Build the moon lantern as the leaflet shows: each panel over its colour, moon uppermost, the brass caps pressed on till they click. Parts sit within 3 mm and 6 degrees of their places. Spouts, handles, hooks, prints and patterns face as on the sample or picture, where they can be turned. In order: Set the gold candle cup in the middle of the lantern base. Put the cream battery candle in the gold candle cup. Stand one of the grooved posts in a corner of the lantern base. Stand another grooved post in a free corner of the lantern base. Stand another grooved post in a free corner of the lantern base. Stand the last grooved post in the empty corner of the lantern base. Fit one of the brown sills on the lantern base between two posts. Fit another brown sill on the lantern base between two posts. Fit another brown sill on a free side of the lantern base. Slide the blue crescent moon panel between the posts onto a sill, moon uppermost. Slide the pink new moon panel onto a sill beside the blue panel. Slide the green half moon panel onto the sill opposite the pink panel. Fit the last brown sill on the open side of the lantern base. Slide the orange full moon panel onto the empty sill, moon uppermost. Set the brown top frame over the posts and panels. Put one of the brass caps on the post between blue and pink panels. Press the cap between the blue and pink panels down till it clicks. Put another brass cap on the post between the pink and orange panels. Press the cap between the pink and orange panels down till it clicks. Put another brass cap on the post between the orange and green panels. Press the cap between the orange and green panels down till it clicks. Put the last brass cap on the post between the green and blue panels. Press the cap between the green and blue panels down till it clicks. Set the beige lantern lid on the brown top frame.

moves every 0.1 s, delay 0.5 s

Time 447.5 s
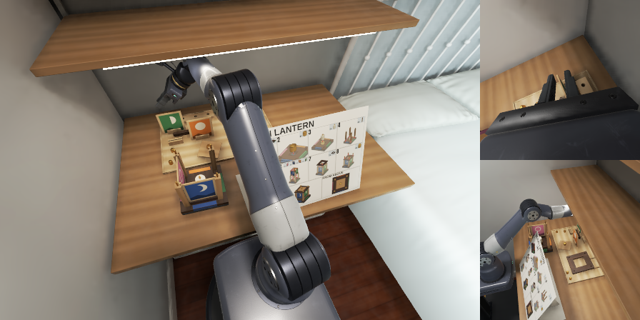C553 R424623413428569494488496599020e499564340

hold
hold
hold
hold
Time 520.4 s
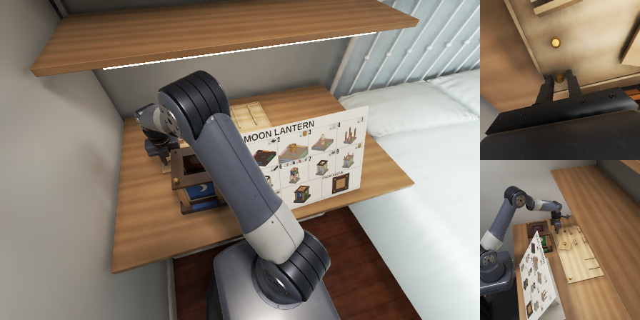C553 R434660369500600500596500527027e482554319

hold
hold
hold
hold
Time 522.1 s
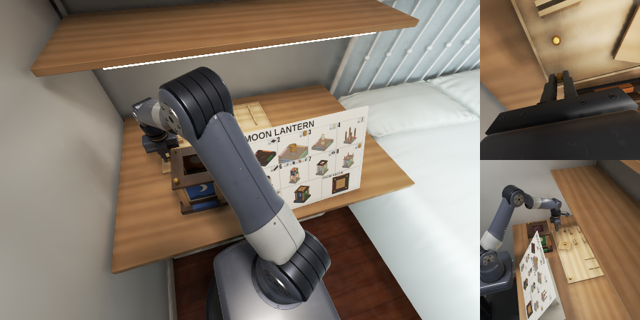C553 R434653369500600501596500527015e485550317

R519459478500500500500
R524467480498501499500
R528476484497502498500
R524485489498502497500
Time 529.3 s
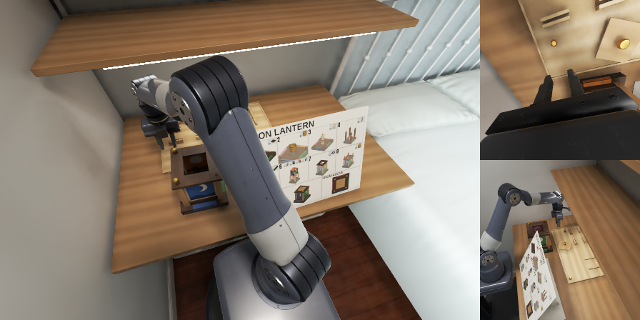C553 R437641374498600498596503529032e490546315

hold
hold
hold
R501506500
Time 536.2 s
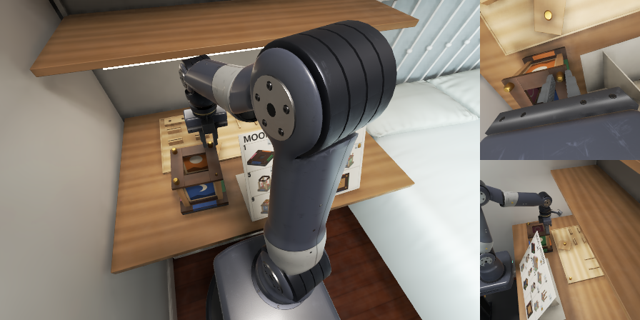C553 R479618356500600499596500528023e518527290

hold
hold
hold
hold
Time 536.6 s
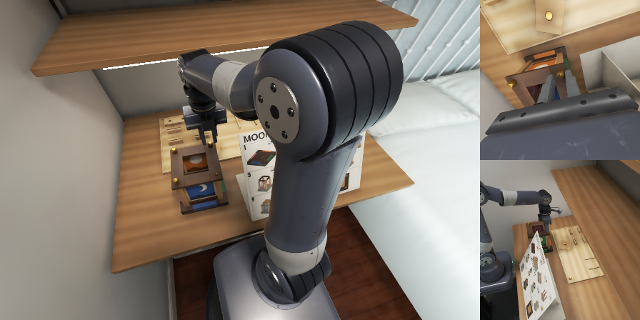C553 R479616356500600499596500528023e519526289

hold
hold
hold
hold
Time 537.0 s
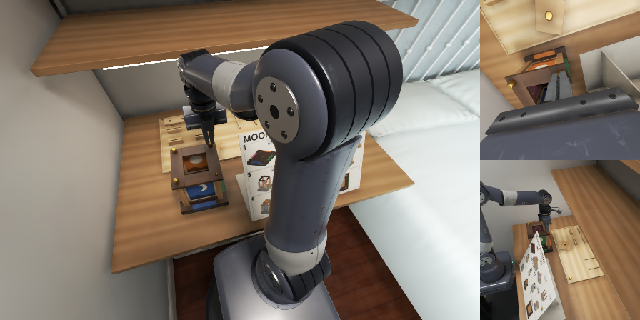C553 R479616356500600499596500528000e519526289

R500502500
R500506500
R501508499
R501512499500500500500
R501515499
R501517499
hold
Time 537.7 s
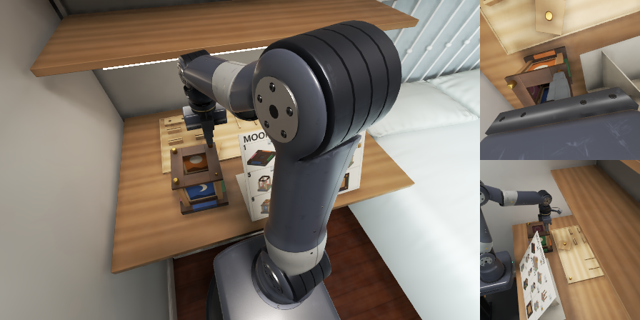C553 R479616356500600500596500528000e519527289

hold
hold
R501513499
R501509499
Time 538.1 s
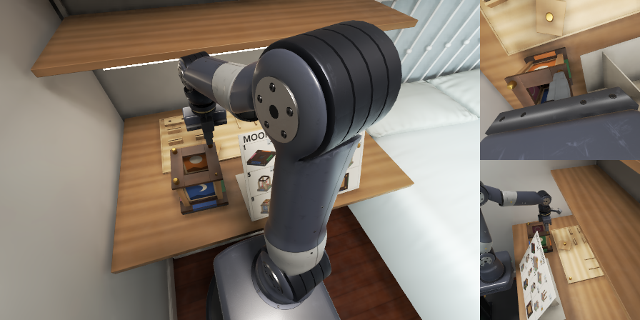C552 R479617357499600501596500528000e518527290

R501505499
R501500499
R501492499
R501483500500500500527
R504480504
R508482509
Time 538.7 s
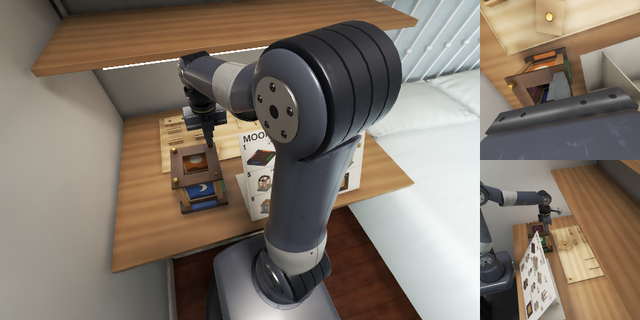C552 R479616357500600500596500528000e519526290

R516493514
R523505518
R530518523
R533526526
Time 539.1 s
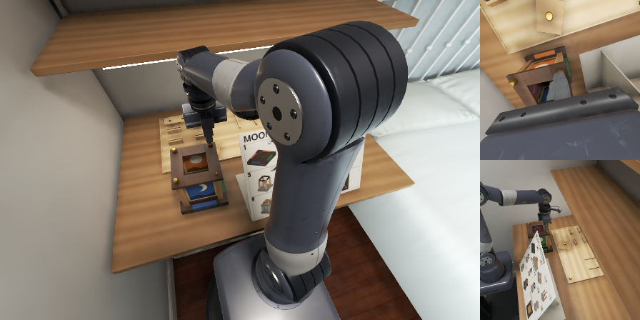C553 R479613356500600500596500528000e519526288

R536530527
R536530526
R537530525
R539529525
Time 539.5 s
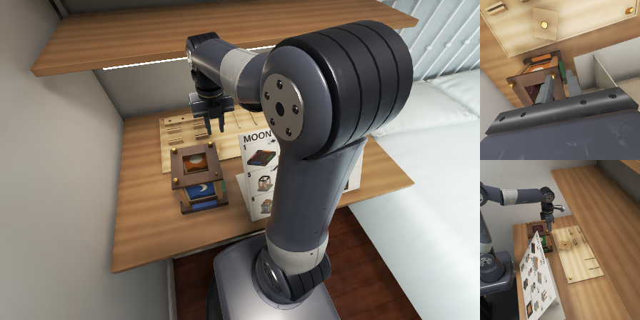C553 R485610362500600500596500528027e520526290

R541527524
R541525522501501500500
R542525522
R542525523
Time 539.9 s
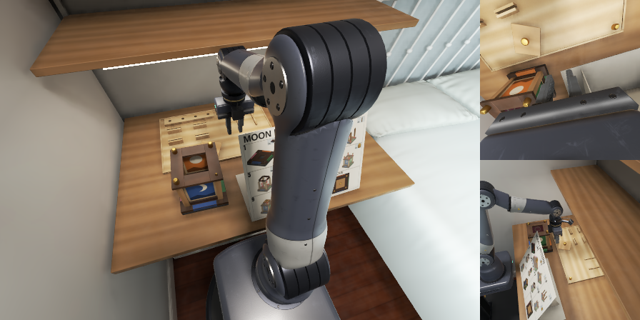C553 R498620372500600499596500528027e521529300

R538523521
R534520518
R525514512
R518510507
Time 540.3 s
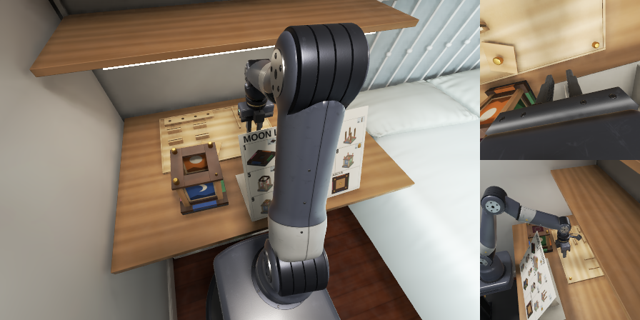C553 R518634383499600499596501527027e525534312

R509504503
hold
hold
hold
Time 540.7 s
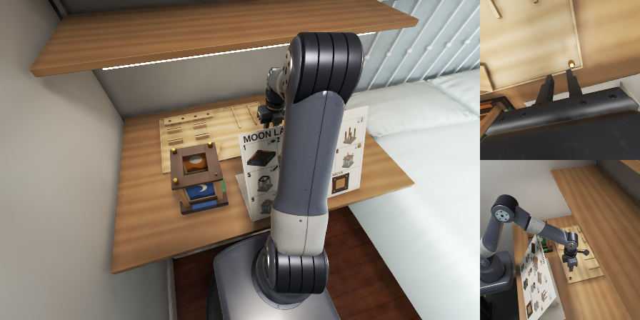C553 R534645393499600500596501527027e531540323

hold
R500500500
R500500500501501500500
R500500500501504500500
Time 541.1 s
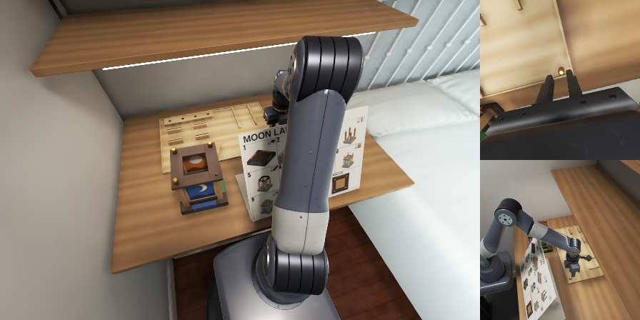C553 R539647395500600500596500527027e534542325

R499499500502508500500
R499500501503512500500
R499500501504514500500
R498500501504516500500
R498500501504518500500
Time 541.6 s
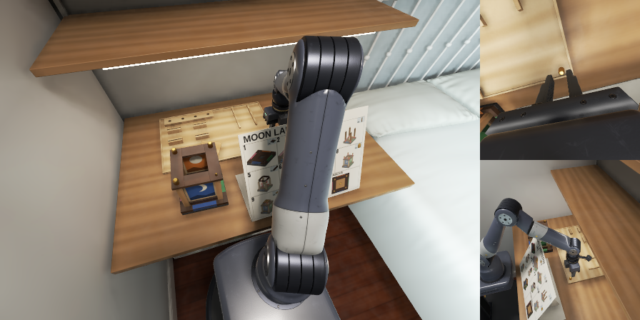C553 R539648395500600500596500526027e533542325

R499500501505518500500
R499500501505517499500
R499500501505517499500
R499500501504518499500
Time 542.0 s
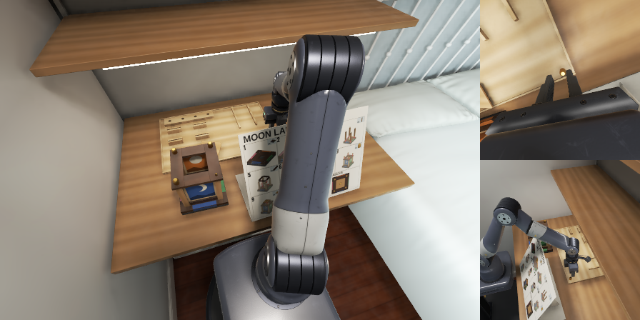C553 R539648395500600505599499510027e533541324

R499500501504518499500
R499500501504518499500
R499500501505518498500
R499500500504518498500
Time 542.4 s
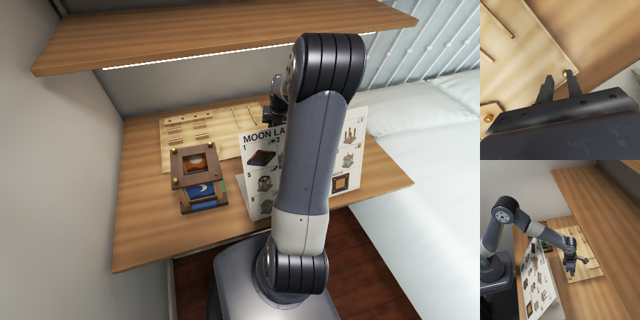C553 R538648396503599511599499483027e532540322

R499500500504518498500
R500500500504518497500
R499500500503518497500
R499500500503518497500
